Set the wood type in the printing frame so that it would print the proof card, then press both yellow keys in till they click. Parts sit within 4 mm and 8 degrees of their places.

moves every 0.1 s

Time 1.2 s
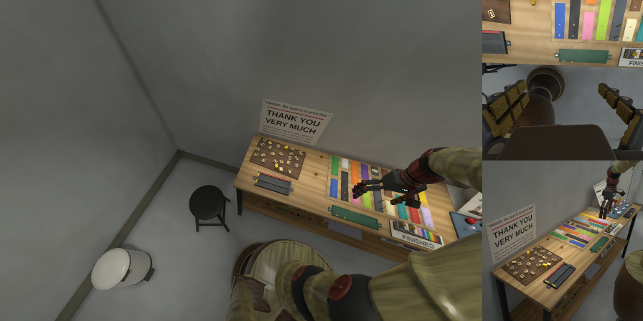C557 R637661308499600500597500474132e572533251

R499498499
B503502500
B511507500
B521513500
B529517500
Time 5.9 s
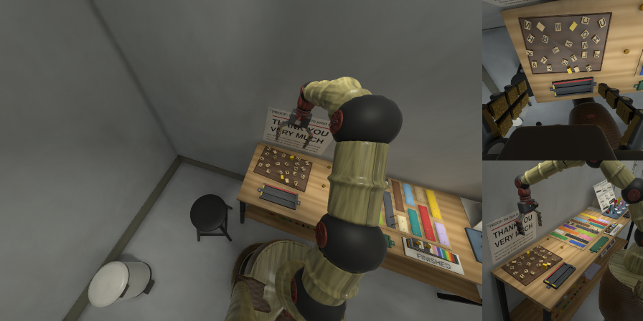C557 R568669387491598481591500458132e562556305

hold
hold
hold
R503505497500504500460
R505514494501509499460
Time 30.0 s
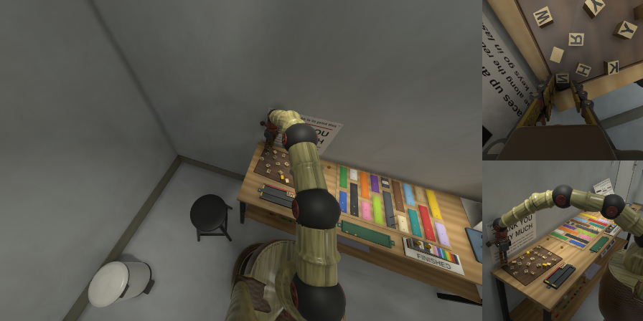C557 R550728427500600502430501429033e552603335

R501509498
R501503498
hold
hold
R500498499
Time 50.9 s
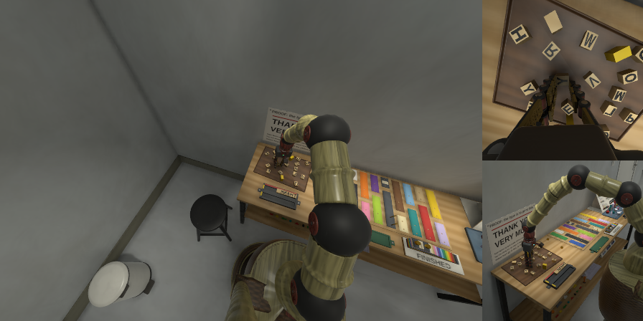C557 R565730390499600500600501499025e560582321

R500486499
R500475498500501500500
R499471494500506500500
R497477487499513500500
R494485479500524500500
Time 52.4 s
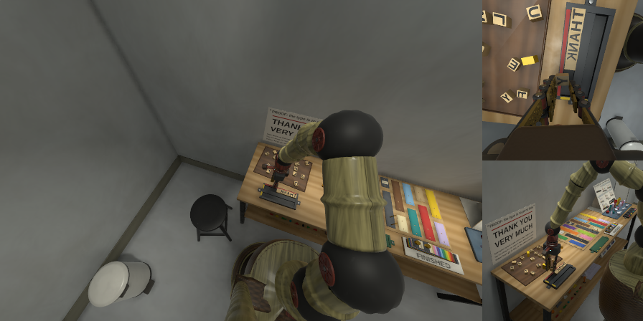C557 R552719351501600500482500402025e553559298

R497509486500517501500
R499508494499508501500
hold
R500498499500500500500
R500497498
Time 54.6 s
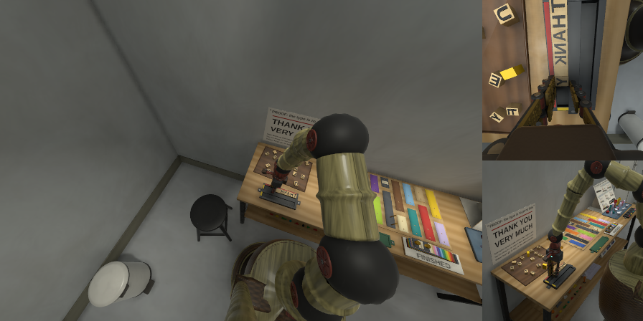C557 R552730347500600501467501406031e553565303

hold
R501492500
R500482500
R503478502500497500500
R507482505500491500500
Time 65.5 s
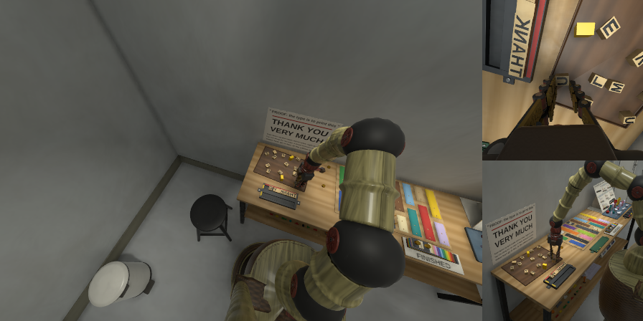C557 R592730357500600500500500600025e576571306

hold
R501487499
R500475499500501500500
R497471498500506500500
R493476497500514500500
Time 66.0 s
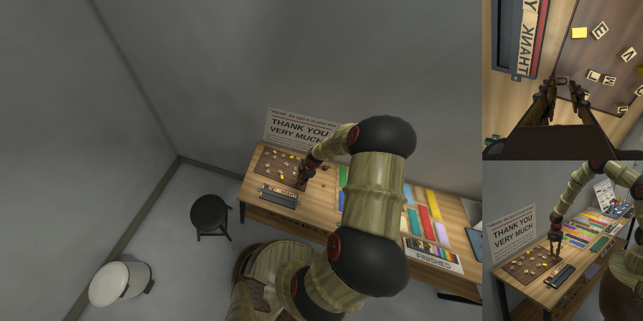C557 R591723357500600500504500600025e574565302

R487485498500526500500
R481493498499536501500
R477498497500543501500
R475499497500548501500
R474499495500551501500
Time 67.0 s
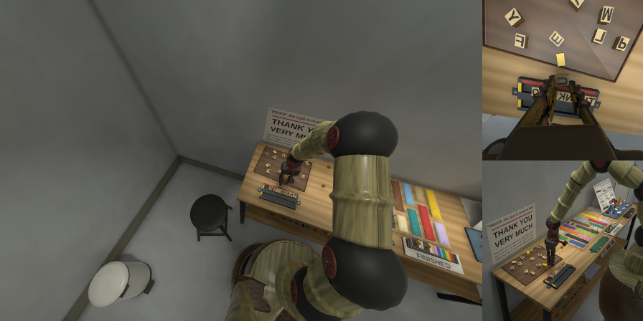C557 R566719355500600500599500489025e560560299

R475498496500551501500
R475498496500551501500
R474498496501550501500
R474498496501550501500
R474498495500551501500
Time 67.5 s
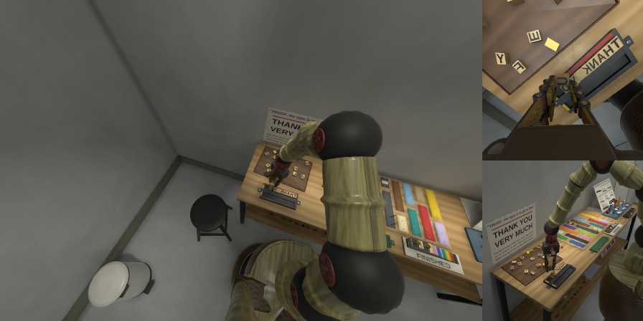C557 R551719353500600501540501408025e553559298

R475499496500550501500
R477499497500546501500
R480499497500539501500
R487504497500528500500
R492509498500517500500
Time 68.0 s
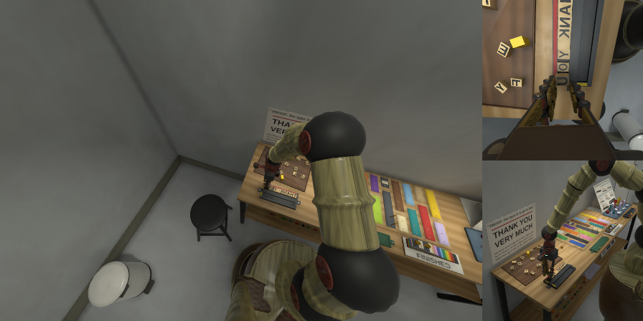C557 R541720352501600500474500403025e546560299

R497507499501508501500
hold
R501498498
R501498498500500500500
hold
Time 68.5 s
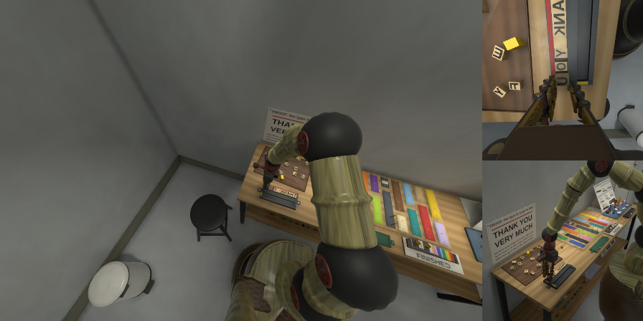C557 R540722352500600501467501406025e546561300

R500500500
R500506500
R501511499
R501512498
R501509499
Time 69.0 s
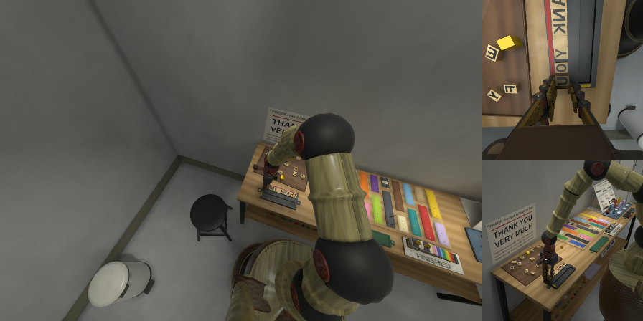C557 R540727352500600500467500406025e546564302

R501506499
R502504498
R506502497
R509500496
R507499496
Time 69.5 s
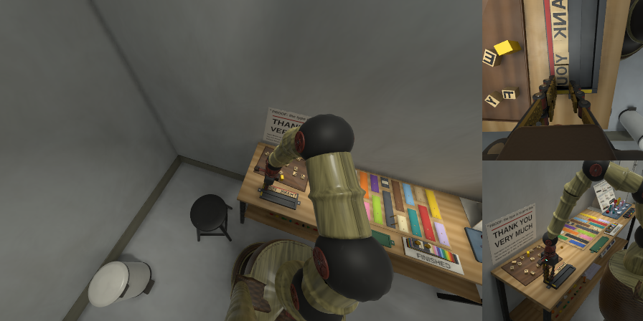C557 R543729351500600501467501406025e547566304

R504500497
hold
hold
R500499499500500500510
R500499499500500500508
hold
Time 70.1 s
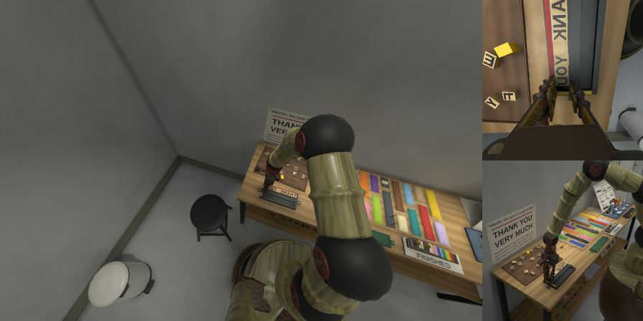C557 R543729351500600500467500406025e547566304

hold
hold
hold
R501496498
R501488498
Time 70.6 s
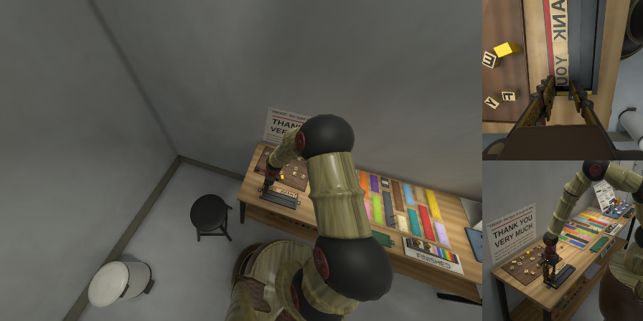C557 R543729351500600500467500406033e547566304

R502479500500499500500
R506479505500495500500
R512485512500491500500
R522492524500483500500
R531496534499476500500
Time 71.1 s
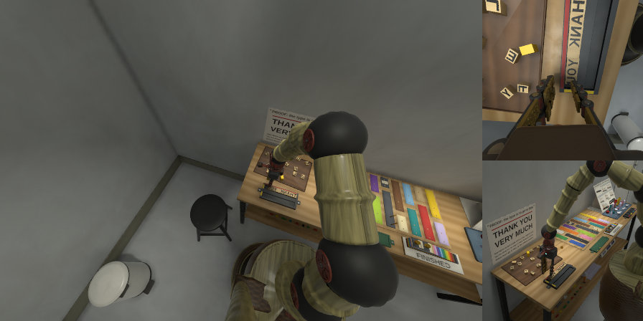C557 R548721357500600501481501402033e551562303

R537498541500470500500
R540498545500467500500
R542498545501466499500
R541497545501466499500
R537497541501469500500
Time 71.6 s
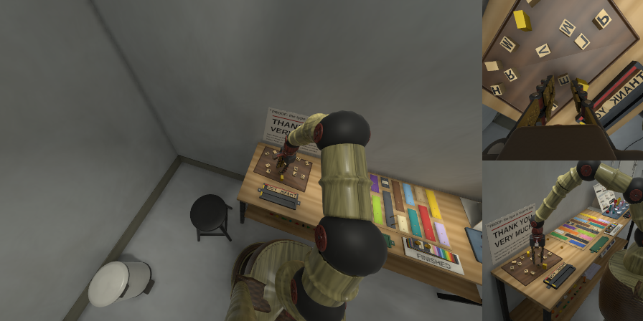C557 R567722378499600500535500406033e562572313

R532498535501474500500
R523499524501482499500
R514498514501489499500
R506498505501494499500
R502498501
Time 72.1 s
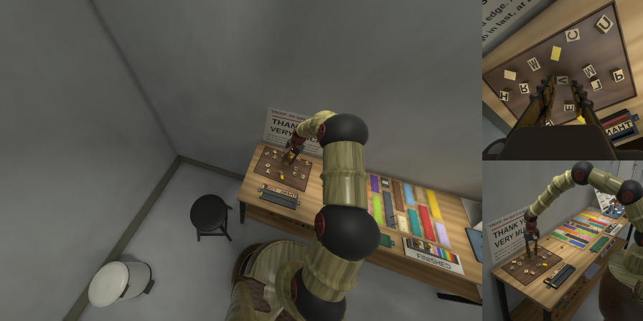C557 R579721392499600500566500425033e567578318

R500498499
hold
hold
hold
R501507499
R501516499
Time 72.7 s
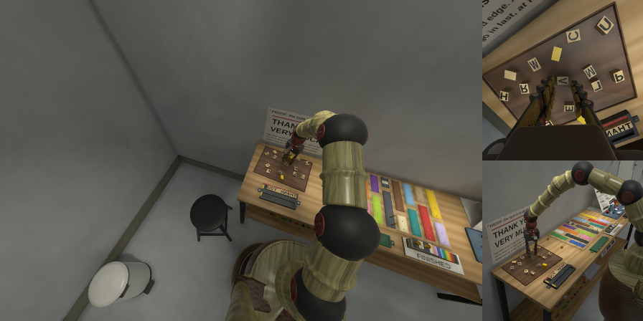C557 R579723393500600500567500425033e567579319

R501520499
R501516499500501500483
R500509499
R500503498501500500500
hold
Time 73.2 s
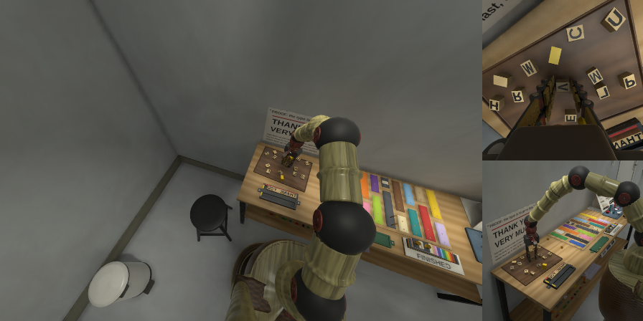C557 R579731393500600500566500425033e568584321

Re503502508
hold
hold
hold
hold
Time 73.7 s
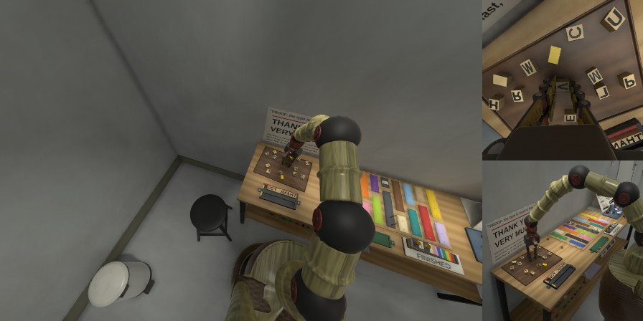C557 R579730393500600500566500425025e568583322

R501486499
R501475498500499500500
R500470492500493500500
R500477481499485500500
R500485467500473500500
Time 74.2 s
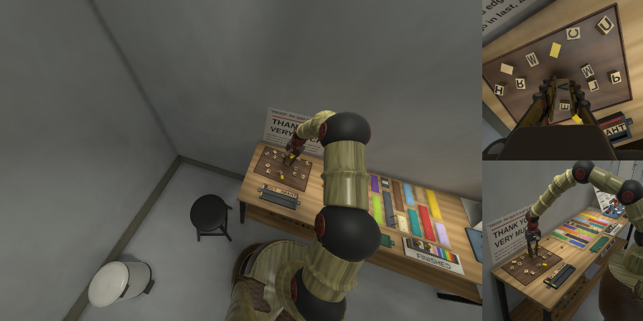C557 R579721390500600500572500430025e567575316

R499493455500462500500
R499497445499453500500
R499498440499448500500
R499499438499446500500
R500499437499446500500
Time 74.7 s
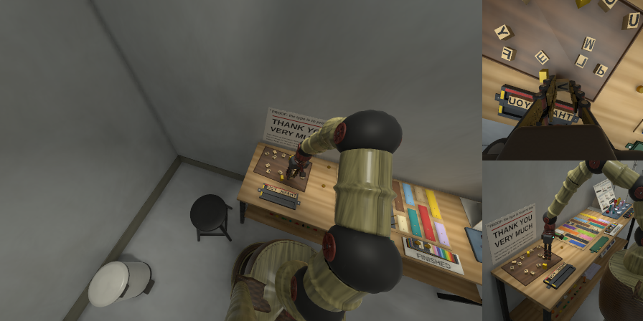C557 R579719361499600501599500514025e567563302

R499498438499446499500
R499498439499447499500
R499499444499451499500
R499500452499458500500
R500505466498470500500
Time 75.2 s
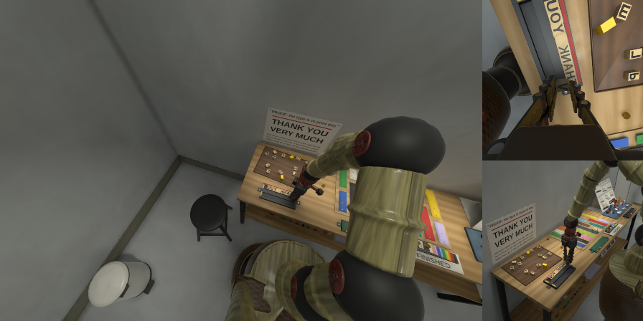C557 R578719331500600501548499588025e568554289

R501510480499482500500
R500508491499492500500
hold
hold
R500498498
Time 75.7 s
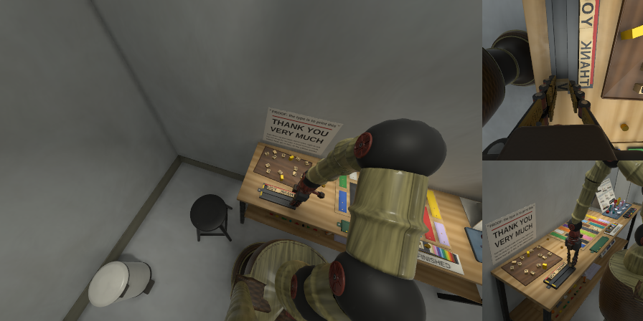C557 R578722325500600499533501594025e568555289

hold
hold
R501506499
R501512499500499500500
R501513499
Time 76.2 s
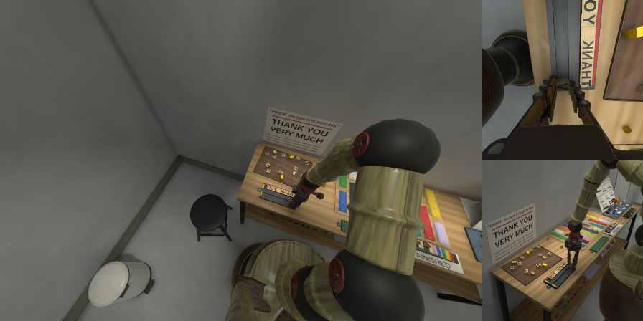C557 R578725326500600499533501594025e569558291

R501509499501500500500
R502506498
R503504498
R503503498
hold
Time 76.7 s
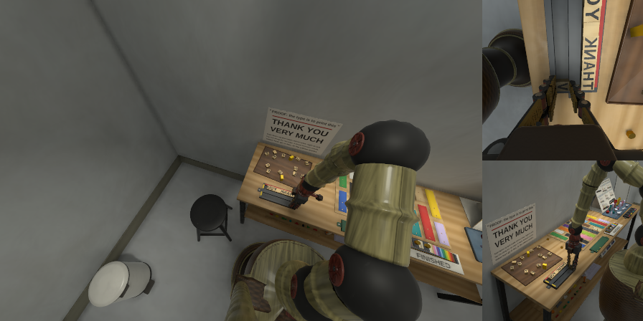C557 R579729325500600500533500594025e570561294

R502500498
hold
hold
R502500498500500500510
R502499498500500500508
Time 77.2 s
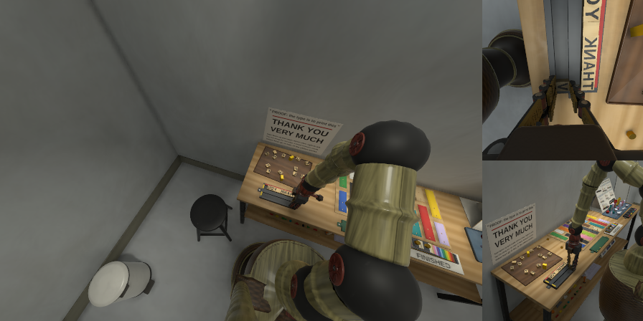C557 R579729325499600500533500594025e571561294

hold
Re500500509
hold
R500499500
R500493499
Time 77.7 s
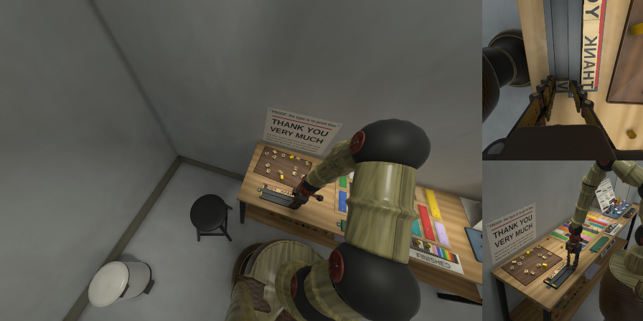C557 R579730325499600500533500594033e571561295

R500483498
R500478502500504500500
R499482508500510500500
R497489519500521500500
R495495530499533500500
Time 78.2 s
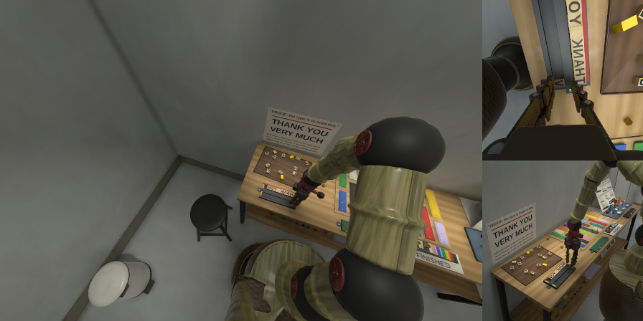C557 R579722328500600500543500590033e568556291

R494497540499544500500
R493498546500551500500
R492498547501554501500
R492498548501555501500
R492498548501555500500
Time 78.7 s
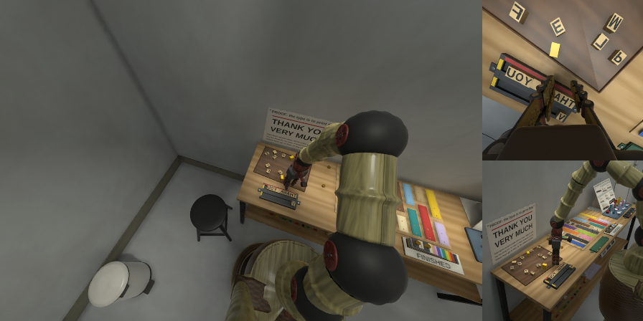C557 R575721351500600499597501524033e565562302

R492498548501555500500
R492498545501552500500
R493498540501547501500
R495498531502537501500
R497498520501524500500
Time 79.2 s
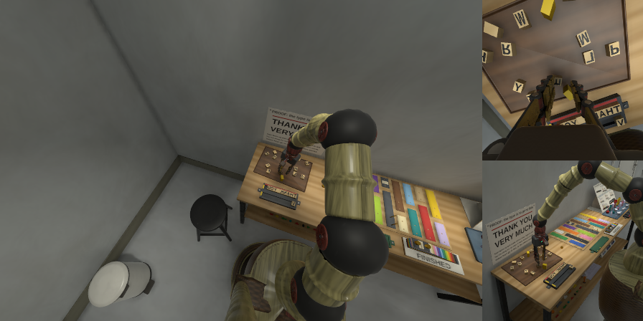C557 R570721376499600499572500431033e563569311

R499498509501513500500
R500498503
hold
hold
hold
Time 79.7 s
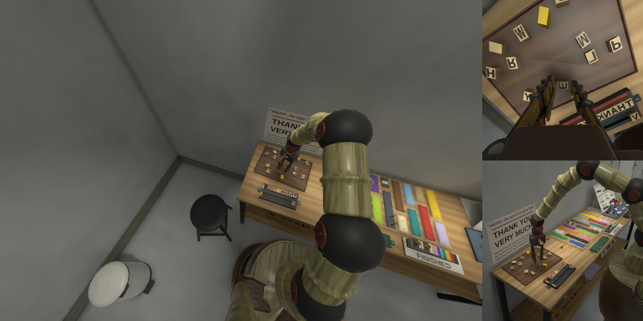C557 R569721379500600500564500423033e562570313

R500508499
R501516499
R501519498
R501515499500500500483
R500510498
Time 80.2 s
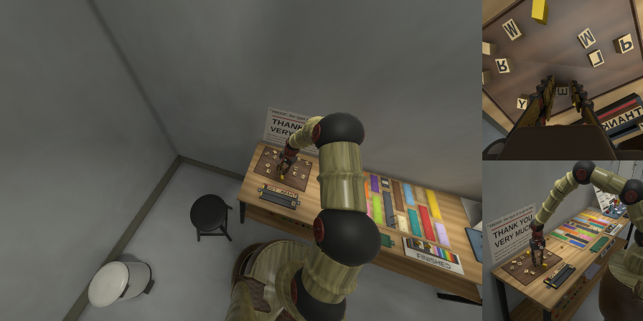C557 R570729379500600499564500423033e563576316

R500503499501500500500
hold
hold
hold
hold
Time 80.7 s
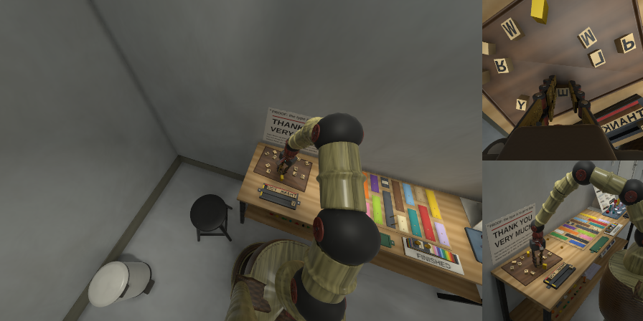C557 R569730379500600500564500423025e563576317

hold
hold
R501490499
R501481499
R501475499
R500476497500499500500
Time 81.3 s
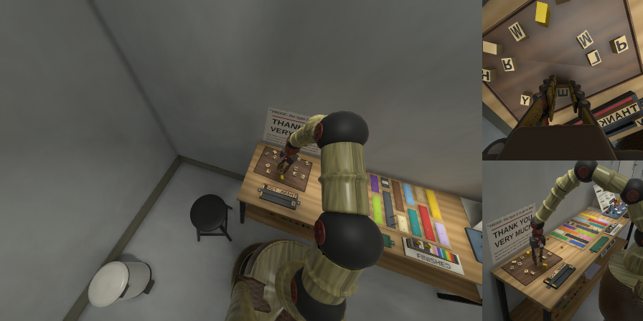C557 R570724379500600500564501423025e563572314

R500482493500493500500
R501490486499485500500
R501495475499473500500
R501496466500461500500
R501496458500453500500
